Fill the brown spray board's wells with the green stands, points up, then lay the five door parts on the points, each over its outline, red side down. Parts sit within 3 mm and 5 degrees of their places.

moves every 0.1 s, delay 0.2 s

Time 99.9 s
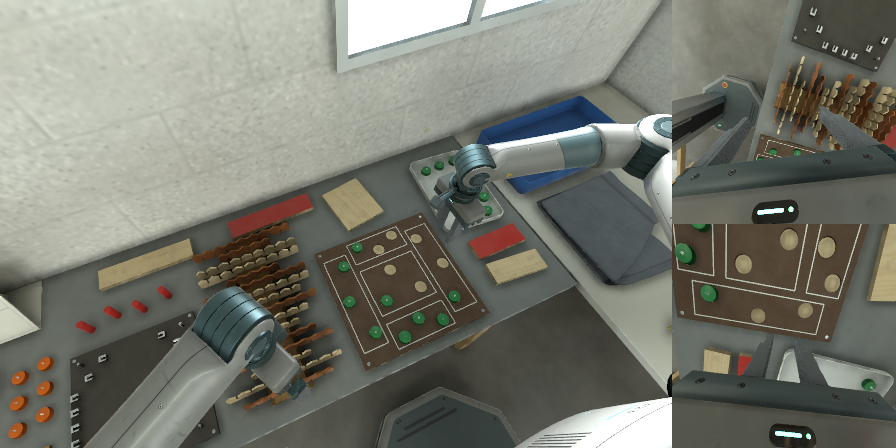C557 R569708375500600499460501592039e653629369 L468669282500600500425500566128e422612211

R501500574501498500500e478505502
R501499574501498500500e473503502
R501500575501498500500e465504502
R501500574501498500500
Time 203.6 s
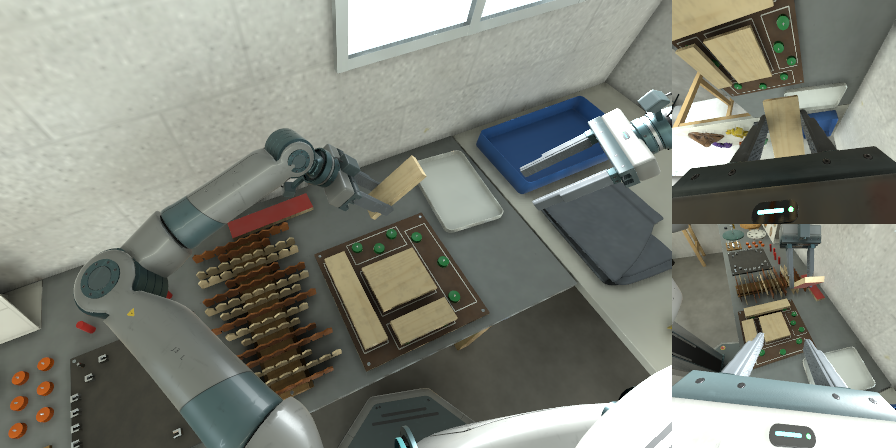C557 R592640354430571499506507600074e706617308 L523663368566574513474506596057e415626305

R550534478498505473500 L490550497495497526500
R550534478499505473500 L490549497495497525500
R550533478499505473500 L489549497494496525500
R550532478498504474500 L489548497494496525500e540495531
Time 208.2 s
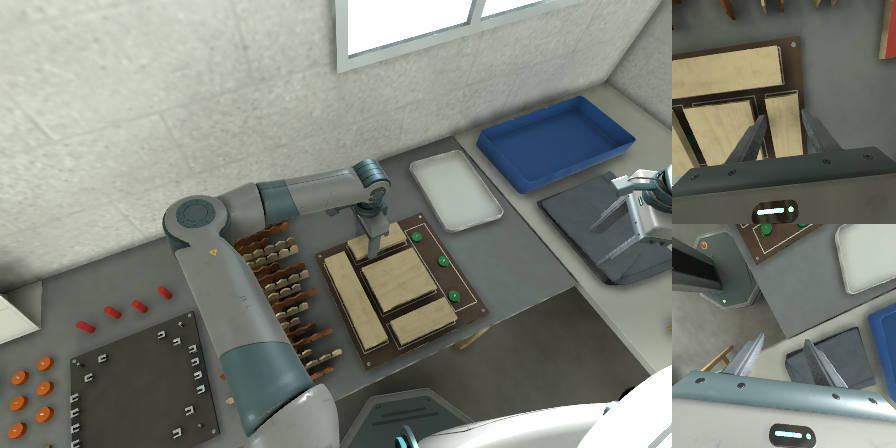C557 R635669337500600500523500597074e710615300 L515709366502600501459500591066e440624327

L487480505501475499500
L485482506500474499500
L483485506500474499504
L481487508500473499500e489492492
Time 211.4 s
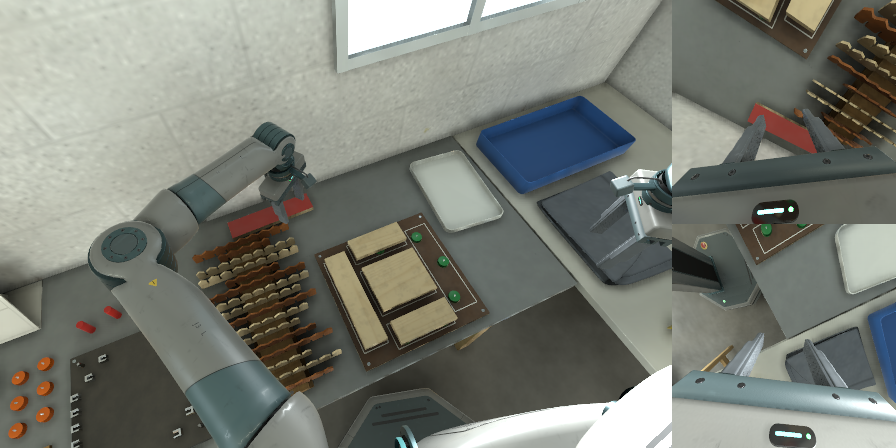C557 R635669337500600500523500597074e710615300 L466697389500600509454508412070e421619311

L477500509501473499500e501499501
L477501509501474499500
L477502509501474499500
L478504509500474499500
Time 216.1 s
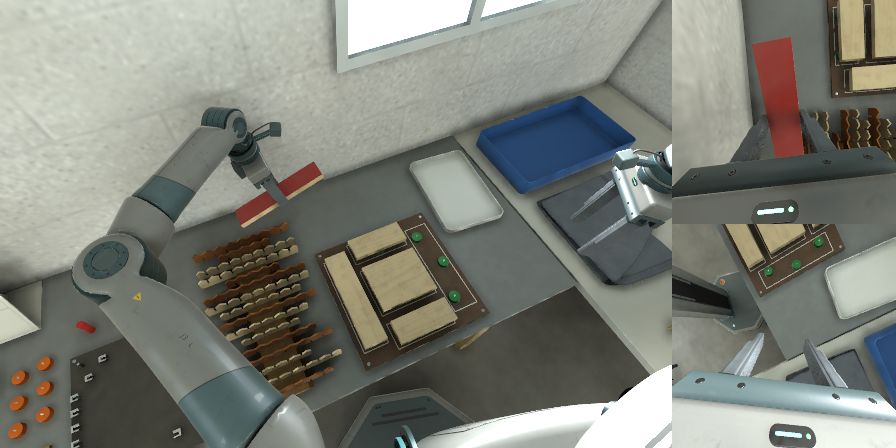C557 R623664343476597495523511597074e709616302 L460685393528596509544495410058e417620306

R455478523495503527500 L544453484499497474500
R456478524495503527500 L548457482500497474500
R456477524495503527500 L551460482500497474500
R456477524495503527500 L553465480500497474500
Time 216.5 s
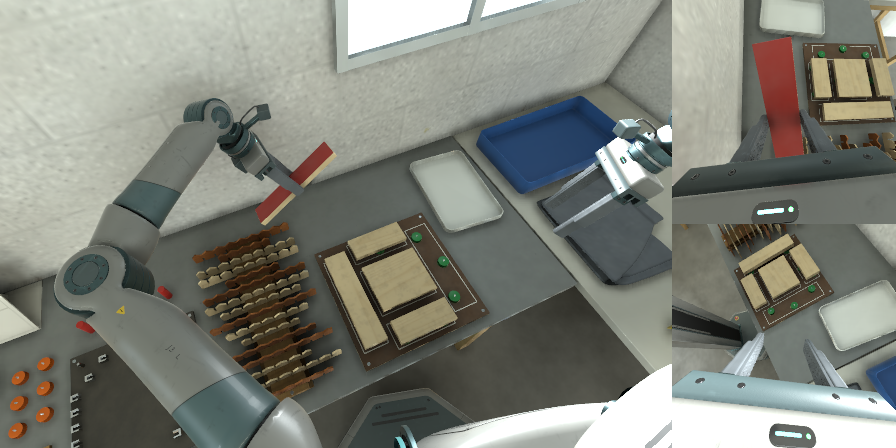C557 R608658350450586490521523595074e707618305 L473670390552585510544483412058e413619302

R456477524495503527500 L554469479500497473500
R456476524496502527500e489515518 L555471478500498473500
R457475524496503527500e488516519 L556473478500497473500
R457475524496503527500e486516520 L556474478500497474500
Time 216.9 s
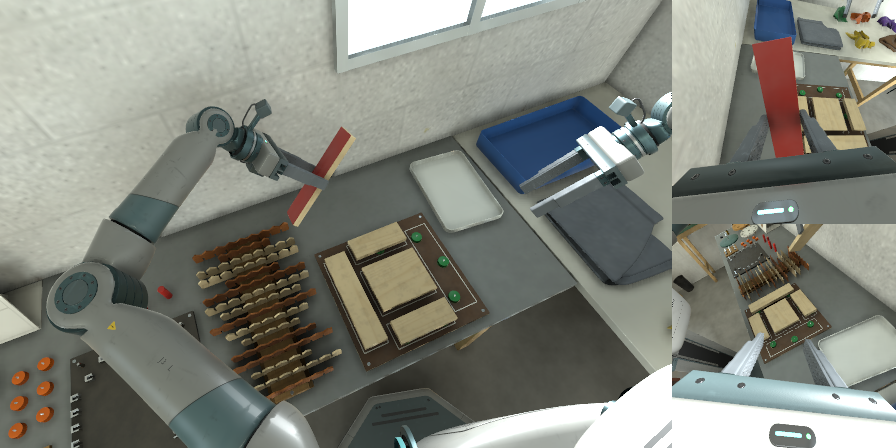C557 R595651358428568487515534593074e705622310 L490660384573568513541472413058e409623297

R458475524495503527500 L556475478499497474500
R459475525495503527500 L555474479500497474500e499526496
R459475525495503527500 L555474479500497474500
R459475524495503527500 L555474479500497474500
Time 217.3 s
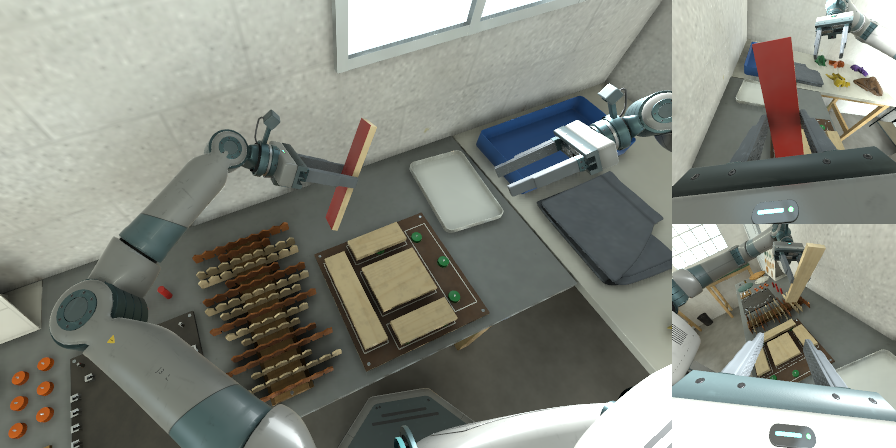C557 R581643366412544485506543590074e701626315 L507652378588545515535462414058e407630294

R459476522495503526500 L554475479500497474500
R462478518495503524500 L549478482500498476500
R465481515496502521506 L543481486500498480500
R466486510497502515500 L536487491500499486500
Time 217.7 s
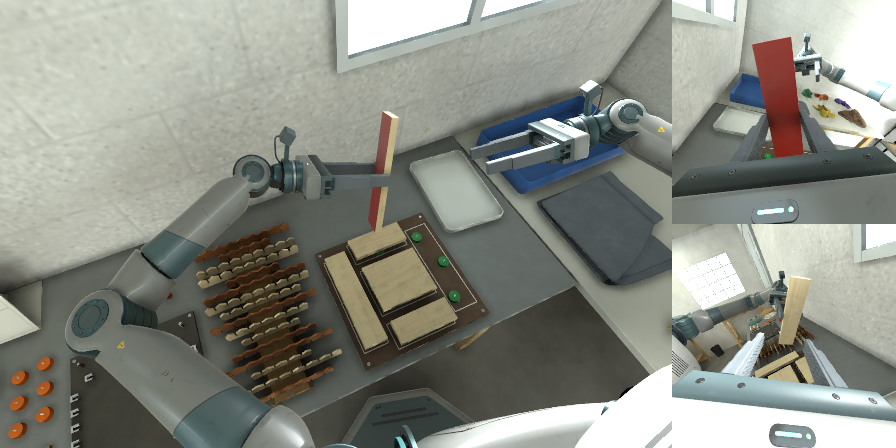C557 R568636373403517486496548588074e695635322 L524644372596520518526454415058e407639293

R466490506498501509500 L532491494
R465493503 L527495497500500496500
R464494500 L523497499
R467496498 L515498500
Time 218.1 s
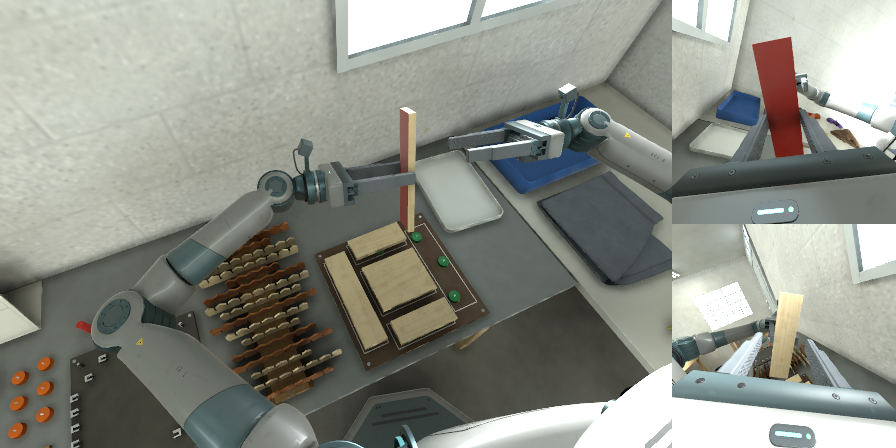C557 R558632377401501487490550586080e688644328 L536640370598505520520450416058e411648295

R473498497
R482499497 L503499499
hold
hold
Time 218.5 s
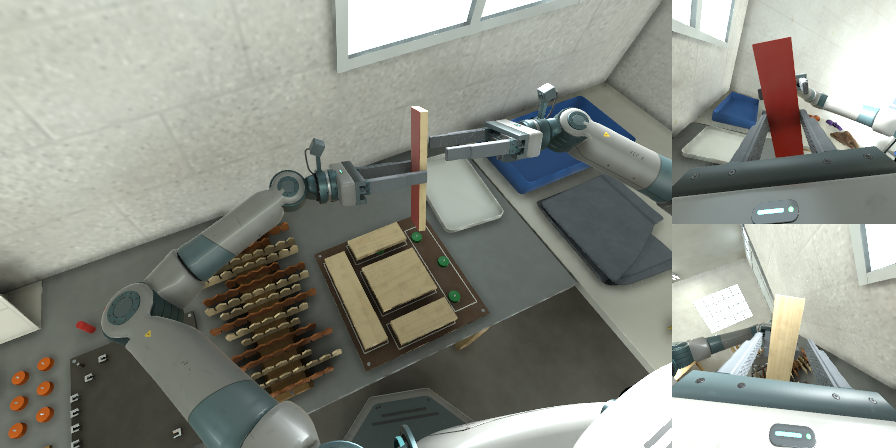C557 R548631377401501487489550586080e681644333 L540640370598504519519450416058e413648299

hold
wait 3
R501499499
hold
hold
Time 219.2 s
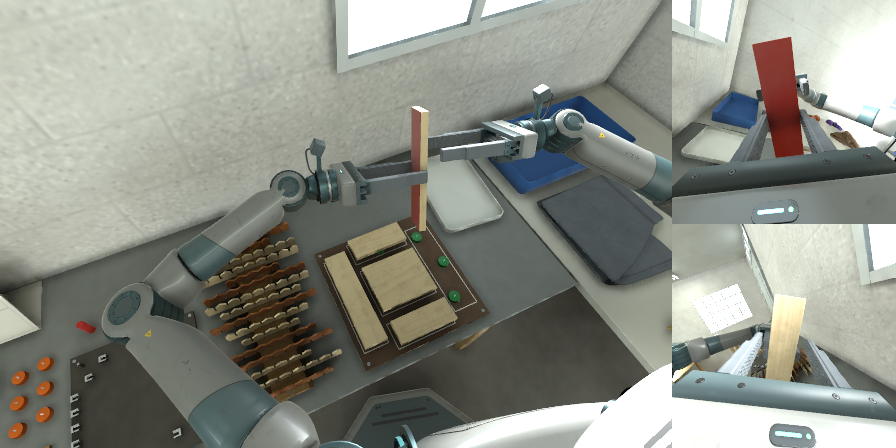C557 R546631376401501487489550586080e680644334 L541640370598504519519450416058e413648299

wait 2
R497500498
R493500498
R489500497
R486500497
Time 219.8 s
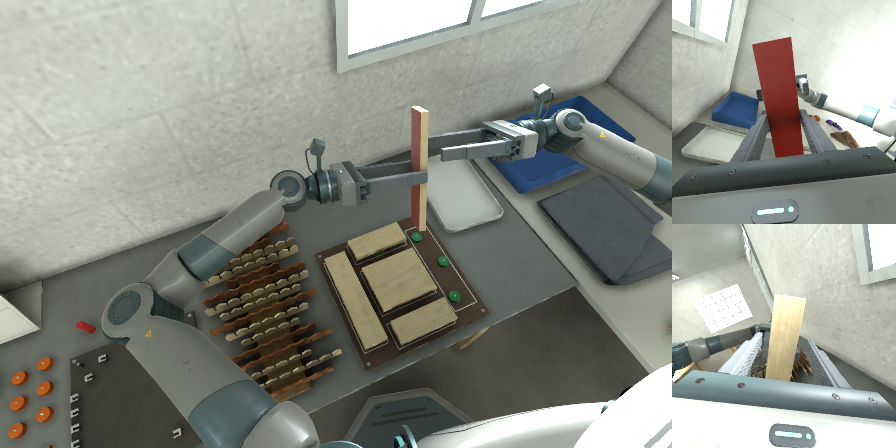C557 R547631377401501487489550586080e680644334 L541640370598504519519450416058e413648299

R484499496
R483499496
R483499496
R486499497
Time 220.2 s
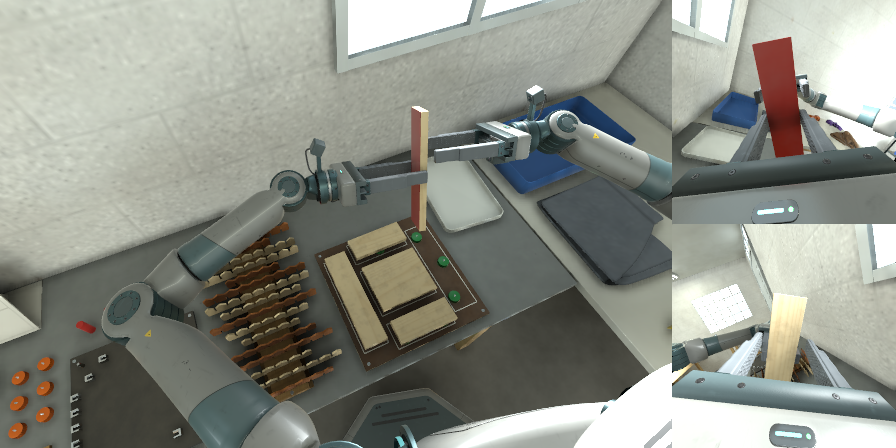C557 R543632376401501487489550586080e678645336 L540640370598504519519450416058e413648299

R490499498
R495499498
hold
R500499498501500499464
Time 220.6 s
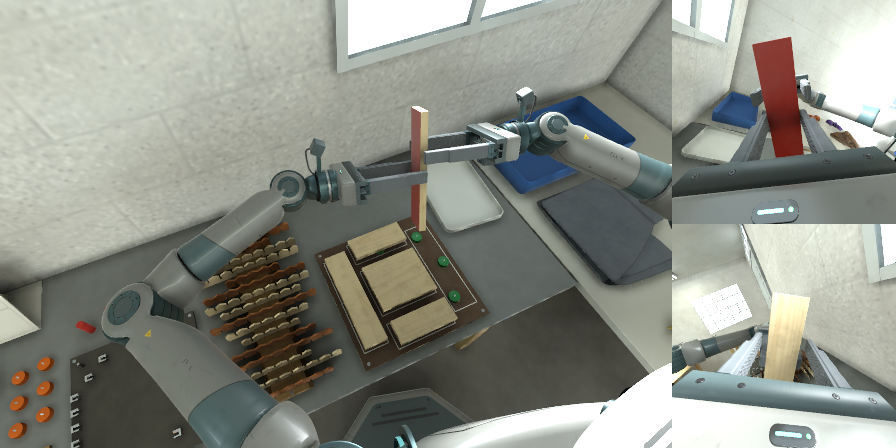C557 R538632375401501487489550586080e675645338 L540640370598504519519450416058e413648299

hold
hold
R500499499500500500500
hold
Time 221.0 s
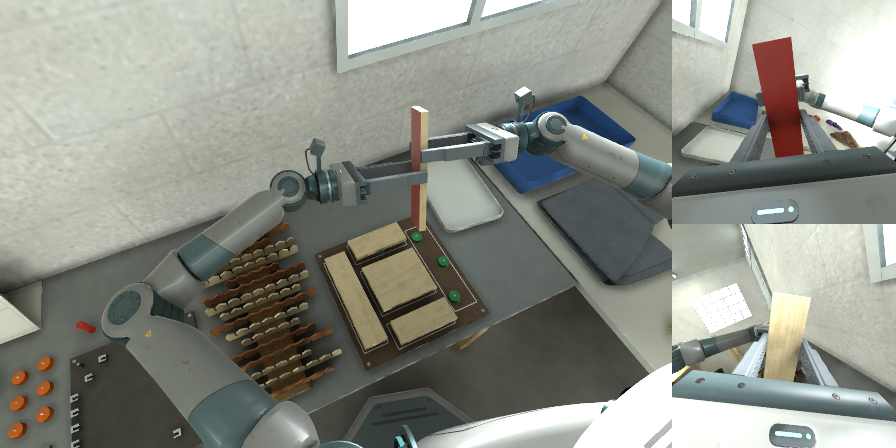C557 R538632375401501487490550586057e675644338 L540640370598504519519450415058e413648299

hold
L500499498500500500516
hold
hold
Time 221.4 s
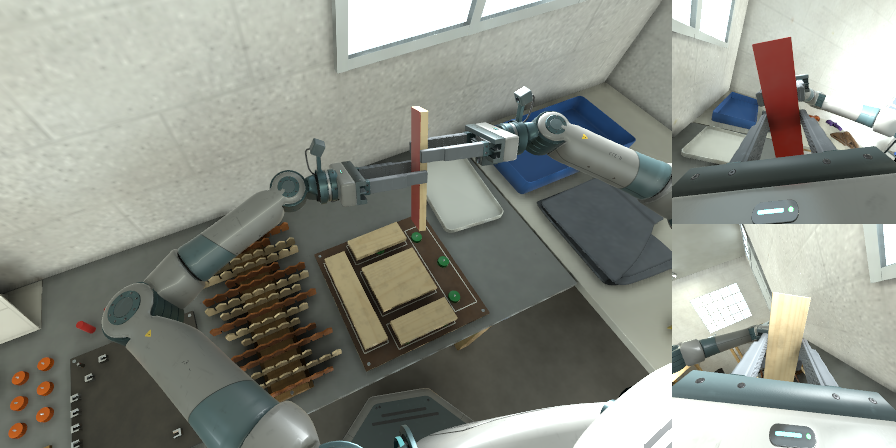C557 R537632375401501487489550586057e675644338 L540640370598504520519450416058e413648299

L501499499
R504499499 L497499498
R510499500 L491499497
R517500500 L481498495
R523501500e512501491 L472498493
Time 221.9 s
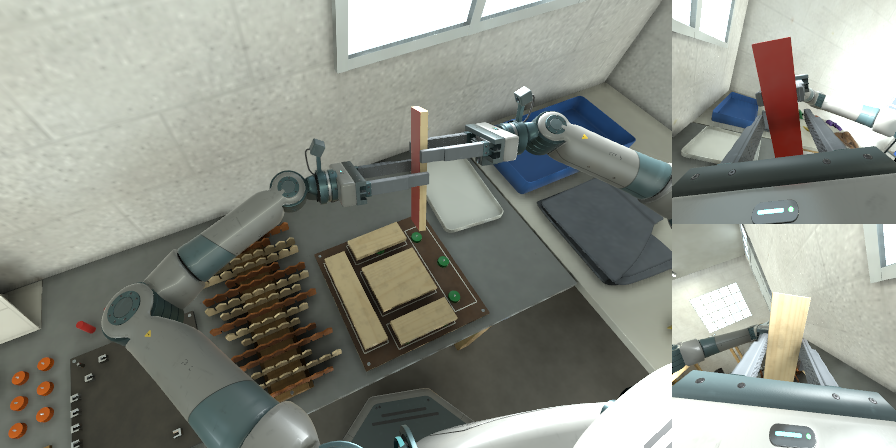C557 R538632375401501487490550586057e675644338 L540640370598504519519450416074e413648299

R523504498500501498500e514497490 L469499491501500501500
R519507497499502495500e516489490 L472500490502502502500
R513513494497504491500 L477502487504505505500
R510521492496506486500 L478505485507509508500
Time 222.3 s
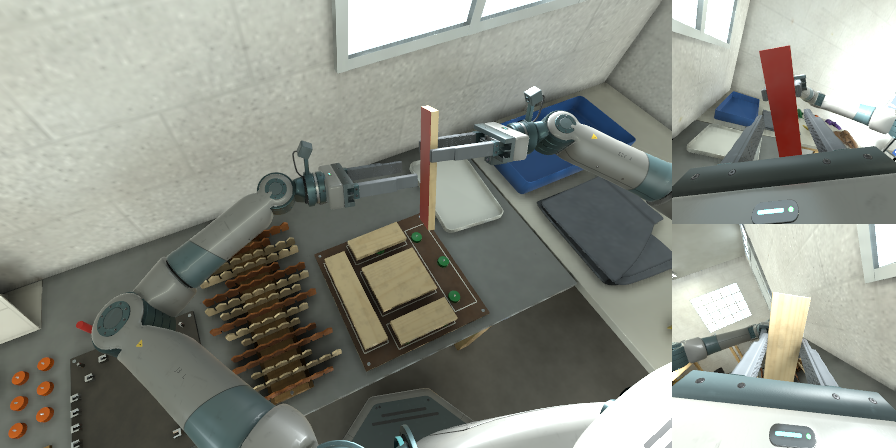C557 R543632376401502488490550586057e679644335 L533640369598504520519450416074e410649294

R508529490495507482500 L477508481510512511500
R508533489494508479500 L475510477511514514500
R507536488493509477500 L473511474512516515500
R508537488493509476500 L472512473513517516500
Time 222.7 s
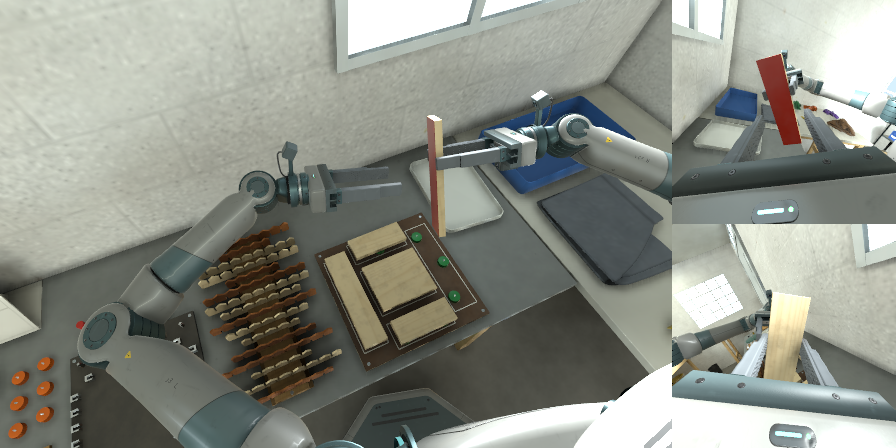C557 R547638374401513492501554584057e684637332 L526641365599510513516456411074e407647290

R508538489493509476500 L471513473513517516500
R509538490493509476500 L470513474513517517500
R508538491494510476500e484436504 L470512474513517517500
R508538491494510476500e476433506 L470513475513517517500
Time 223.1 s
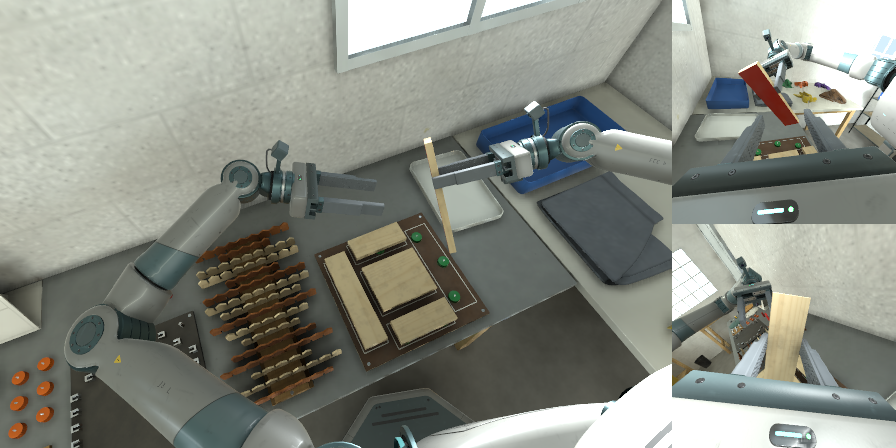C557 R549650371407537500522557579057e687621331 L518645357597525499507471405074e405643288

R508538491494510476500e469431507 L470513475513517516500
R509538492493510476500 L469513475513517516500
R510538493493510476500e456441510 L469513475513517516500
R510538493493510475500e455454513 L469512475513517517500
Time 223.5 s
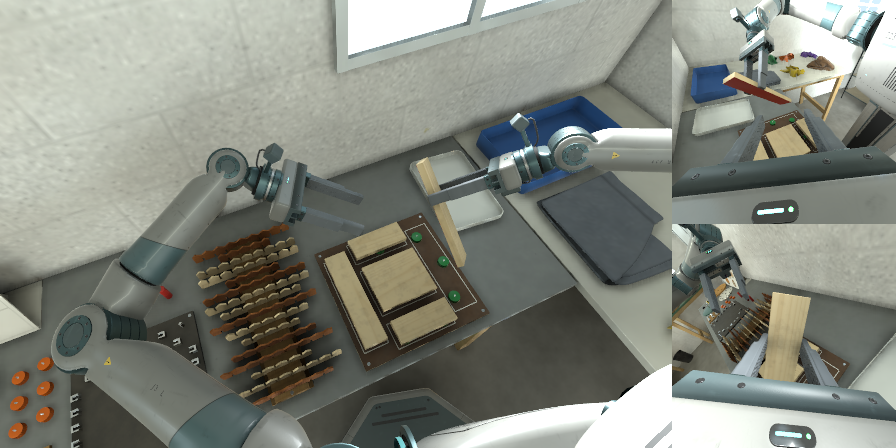C557 R551662368419559505543553573057e681602332 L509649349589543487493484401074e404638287

R510538494493509475500e456470516 L469512475513517517500
R510538494494510476500e458485518 L469512476513517517500
R510538495494510476500e461497521 L468512477513517516500
R509537495494510477500e460504522 L468512477513517516500
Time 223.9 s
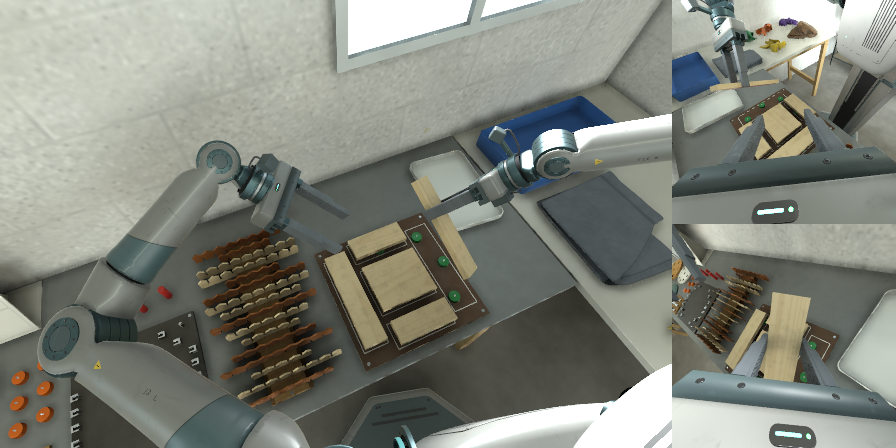C557 R554674366438578508563544564057e668585335 L499654342577560479478495403074e403634286

R509536495494510477500e458509524 L468512477513517516500
R509536495493510477500e457512524 L468512477513517517500
R509535495493509476500e452512524 L468511478513517517500
R508535495493509476500e446508522 L468511478513517517500
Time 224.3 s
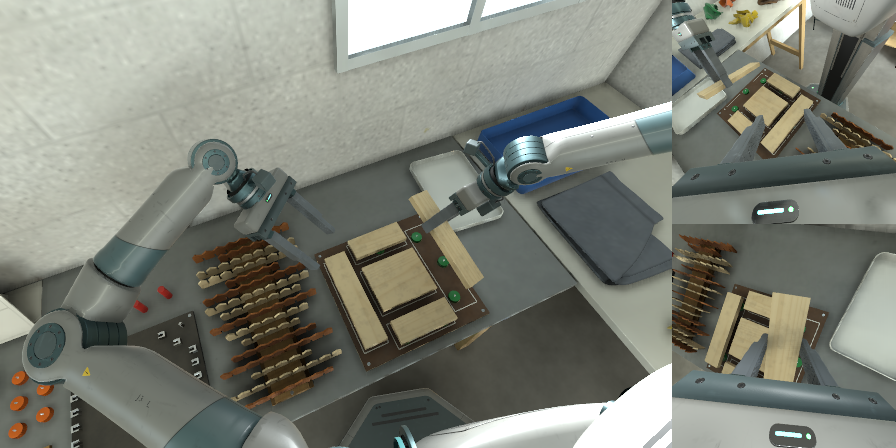C557 R557688365463593507580528553057e653585342 L488658334559577476459504409074e401630282

R508533495494509477500 L468511479513516516500
R507530496495508480500 L467510479513516516500
R506526497496507484500e464518515 L467510479513516516500
R504523498e479525513 L468509479513517517500
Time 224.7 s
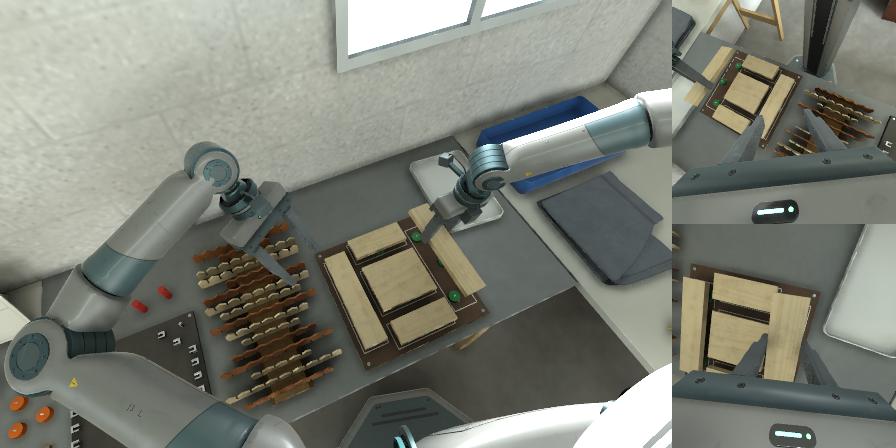C557 R559698364485599503589512544057e641587347 L479662328543588479444507417074e399628279

R504521498499502494500e489524510 L469509480513517517500
R502519498 L469509480513517517500
R502516499500500499500 L469508481512516516500
R500514499 L470507482511515515500
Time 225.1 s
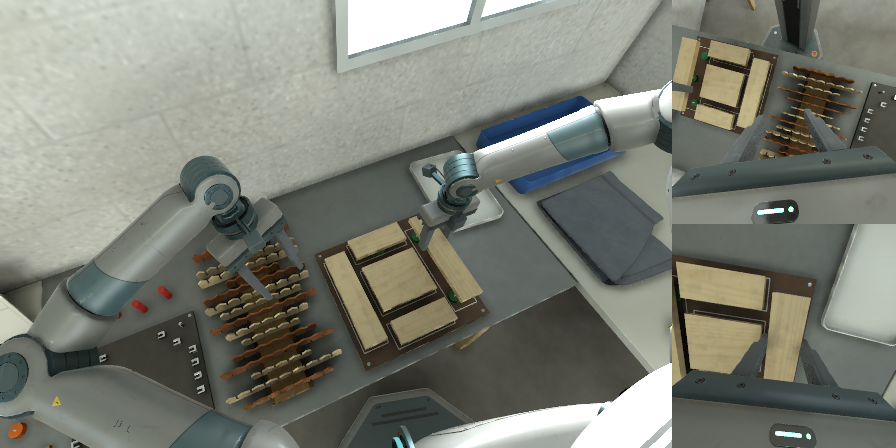C557 R560706363500600500592500538057e631594352 L467666321521597487428506431074e396626272

R500510499 L475506485510513513500
R501506499 L482504488507510510500
L489502492505507507500
hold
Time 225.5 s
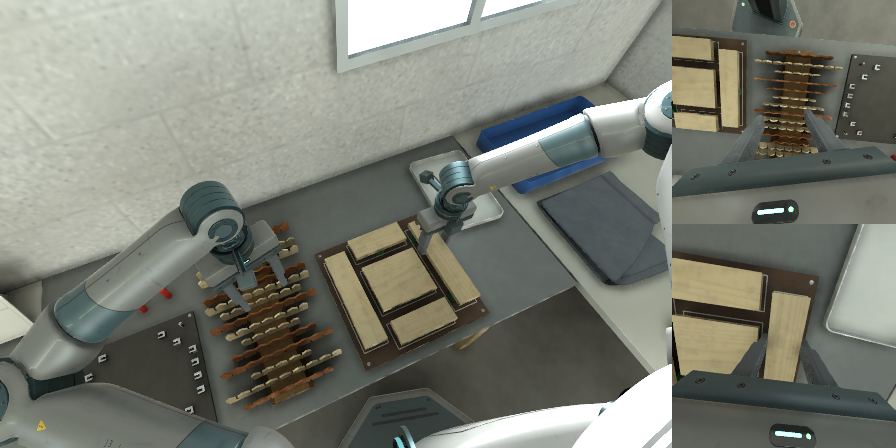C557 R560711363500600500592500538057e630597353 L458668316504600497417502444074e394625265

hold
R501499499
hold
hold
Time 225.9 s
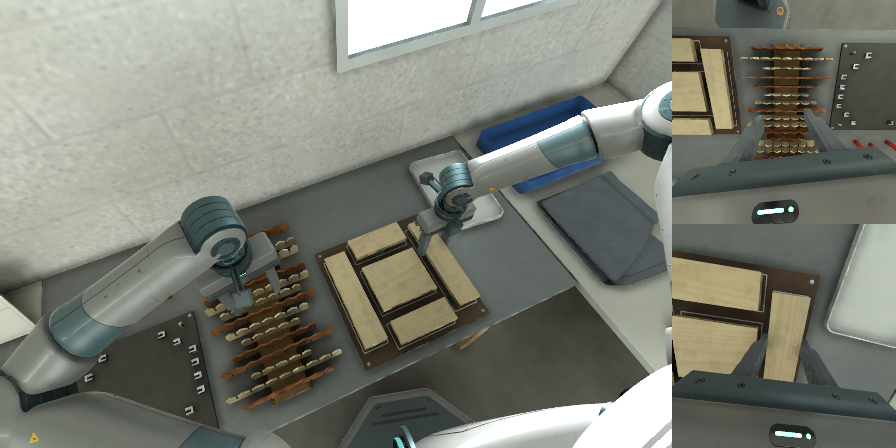C557 R560711363500600500592500538057e630597353 L456669314500600500415500448074e393625263

L501499499
hold
R502498499 L503500499
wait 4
R501501500
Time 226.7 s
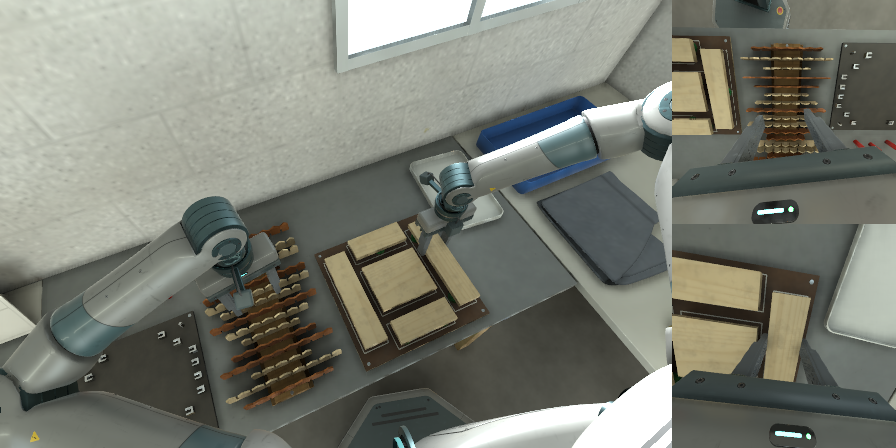C557 R560711363500600500592500538057e631597352 L456669315500600500415499448074e393625264

R500503500
R500505500
R501505499
R501504499
R501502499500500500510
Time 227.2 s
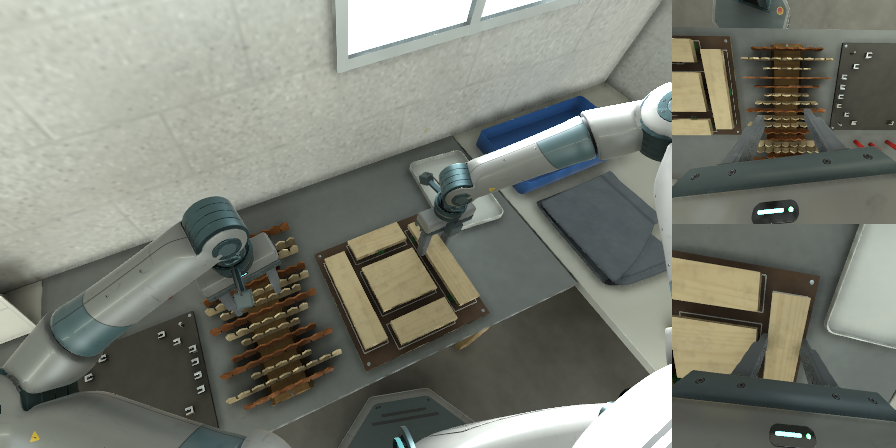C557 R560712364500600500592500538057e630597353 L456669314500600500415499448074e393625264

R501501499500500500509
hold
hold
R501499499
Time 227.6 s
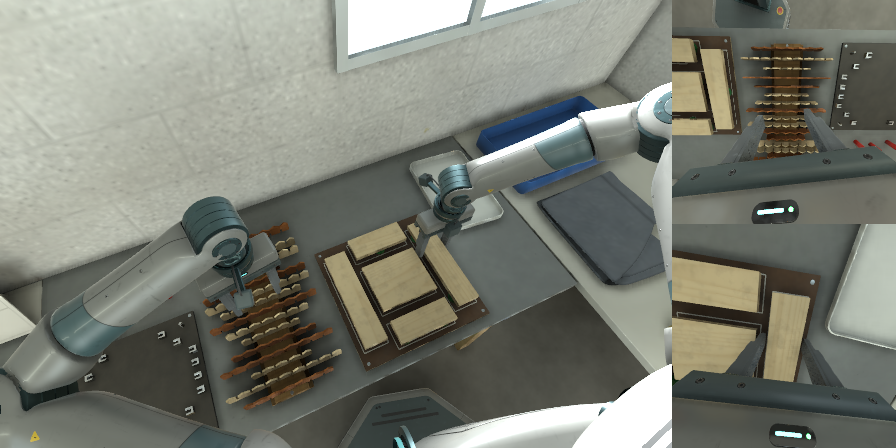C557 R560713364500600500592500538067e630598353 L456669314500600500415499448074e393625264

R501493499
R501486499
R501475499
R503464498
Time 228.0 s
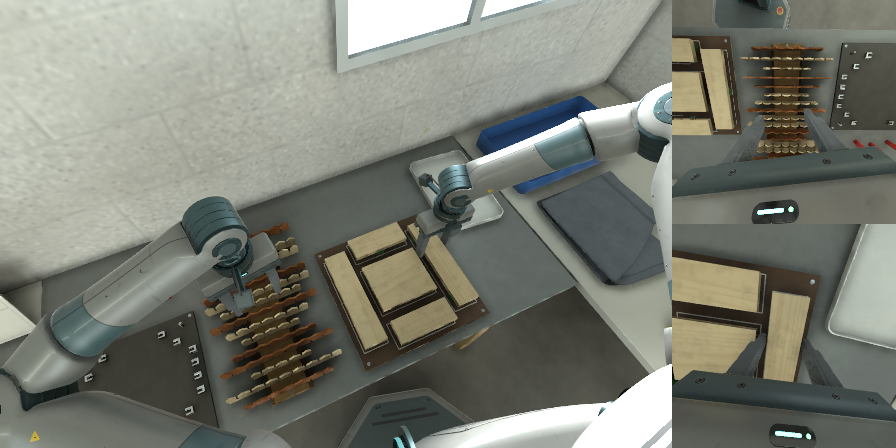C557 R560713364500600500592500538066e630598353 L456669315500600500415499448074e393625264

R507451497
R514442494e522465483
R526440489e533463478
R539444484e543465474
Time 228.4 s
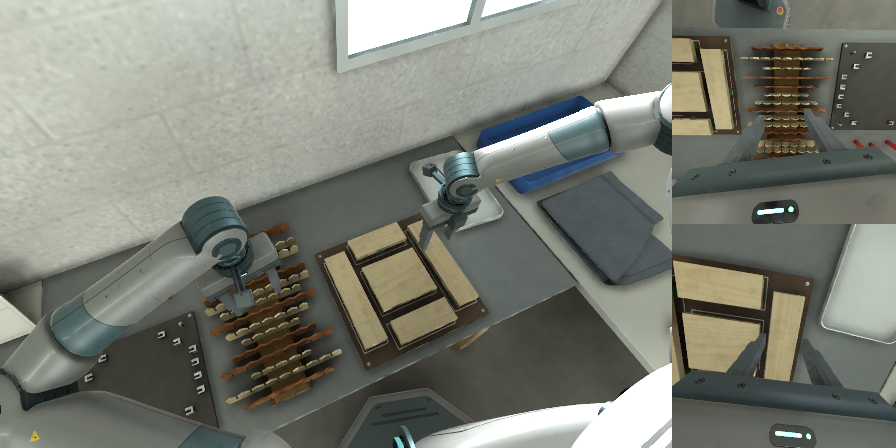C557 R561702363500600500592500538066e633593351 L456669315500600500415499448074e393625264

R551454480
R560465478
R565474475
R568480474
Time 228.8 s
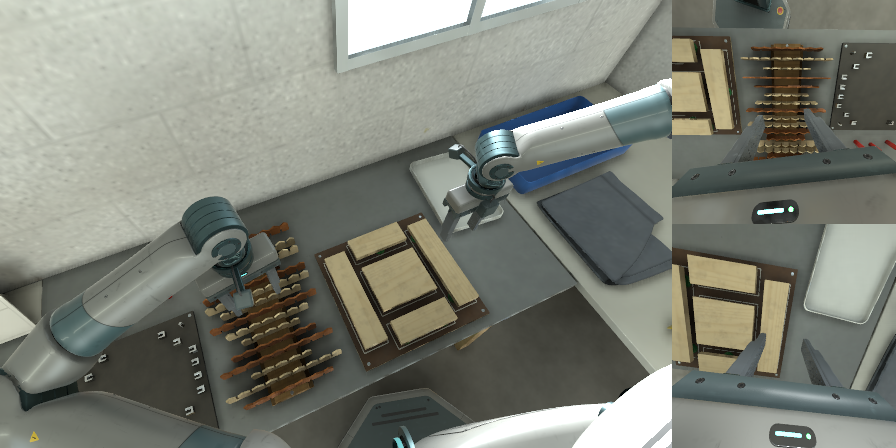C557 R572685359500600501592500538066e645581343 L456669314500600500415500448074e393625264

R568482474e572510462
R569483473e571517459
R569483473e570519454
R569483474e567520449
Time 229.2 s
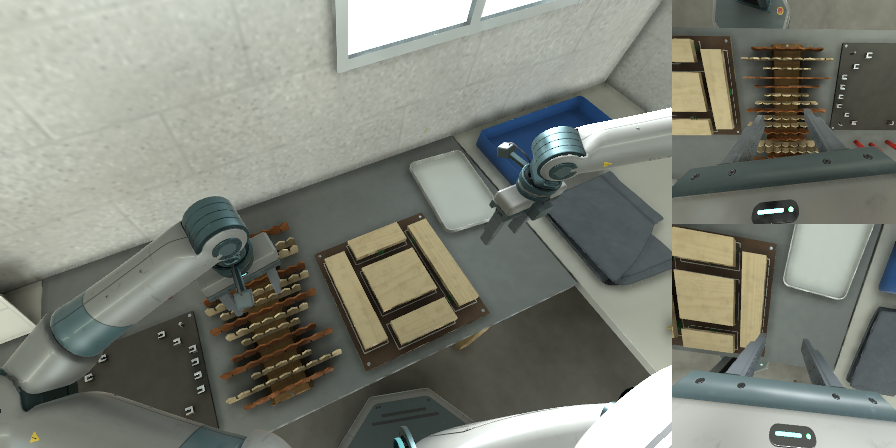C557 R593679352499600501592500538066e667579332 L456669314500600500415500448074e393625264

R569484474e566530447
R568484474e563535444
R565485475
R559486477
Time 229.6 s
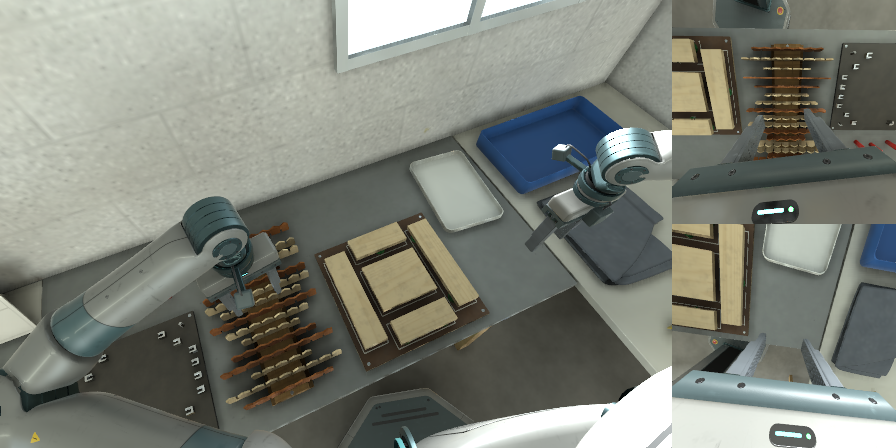C557 R614673344499600501592500538066e689586317 L456669314500600500415500448074e393625264

R547489481
R533492487
R519495493
R509497496
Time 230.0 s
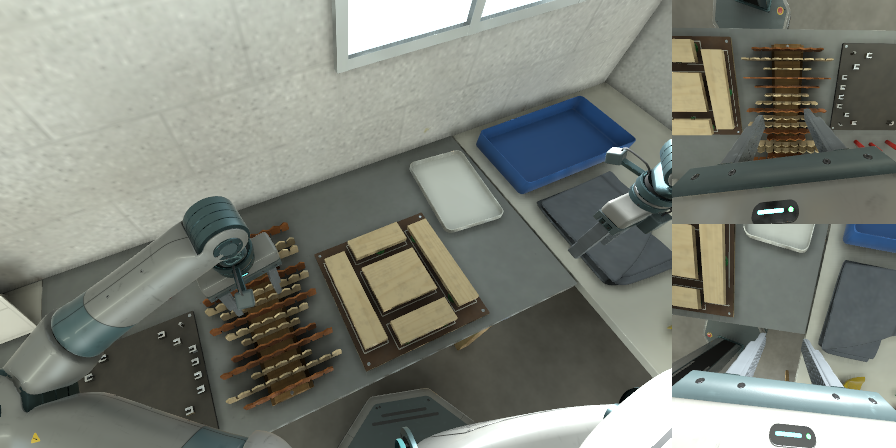C557 R632670338499600501592501538066e706597300 L457669314500600500415499448074e393625264

hold
hold
hold
hold
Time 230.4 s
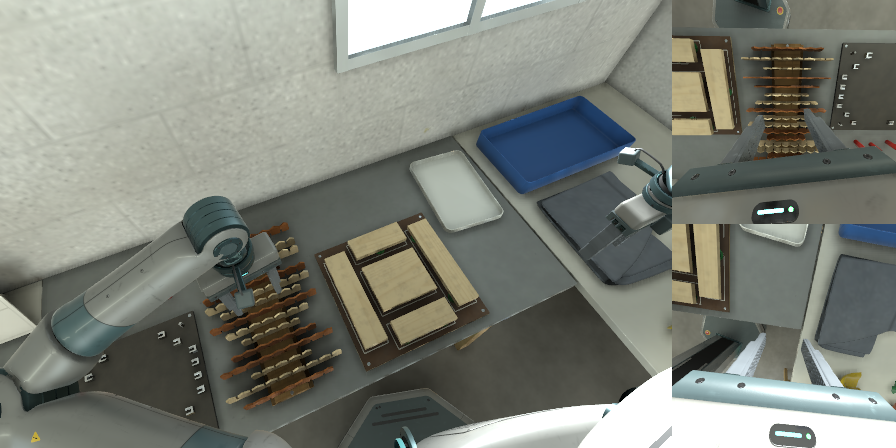C557 R635669337500600500592500538066e709600296 L457669315499600500415499448074e393625264

hold
hold
hold
L500499499
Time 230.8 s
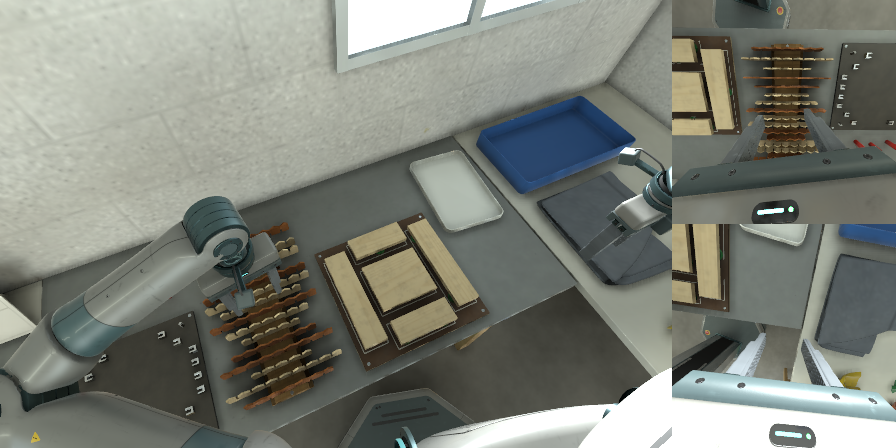C557 R635669337500600500592500538066e709600296 L457669315499600500415499448074e393625264

hold
hold
hold
hold
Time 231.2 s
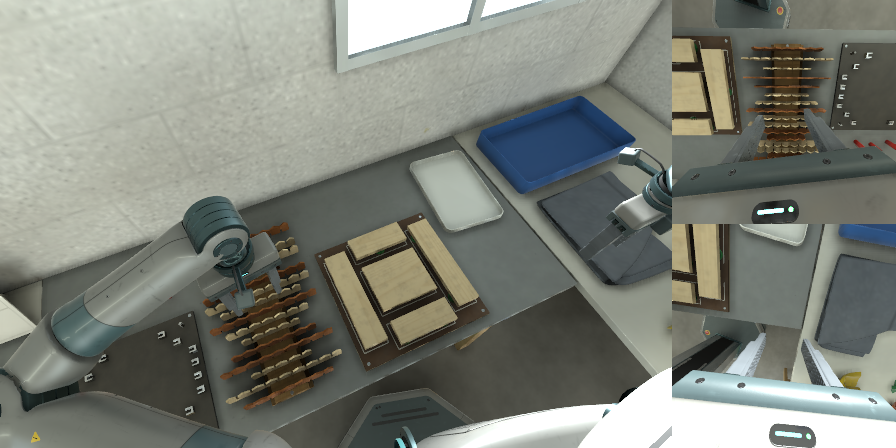C557 R635669337500600500592500538066e709600296 L457669315499600500415499448074e393625264

done
